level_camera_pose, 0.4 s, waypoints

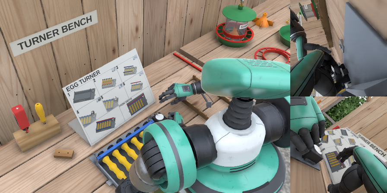R 120 1058 1057, -66 74 9, -72 -60 -33, 69, tips 15 5 124, 24 89 126, 6 88 125, -10 41 66, -21 39 60. L 105 1096 949, -73 48 49, -57 -3 -82, 0, tips 18 -36 106, 19 -55 109, 7 -43 70, -10 -41 62, -21 -40 56. Base. Camera 1123, 1 70 72, 100 -1 0
R530764514434574509428440467069t500500500i500500500m500500500r500500500l500500500 L526774487427548549443497418000t500500500i500500500m500500500r500500500l500500500 B500500500

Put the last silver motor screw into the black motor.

L526774487427548549443497418003t500503500i500498500
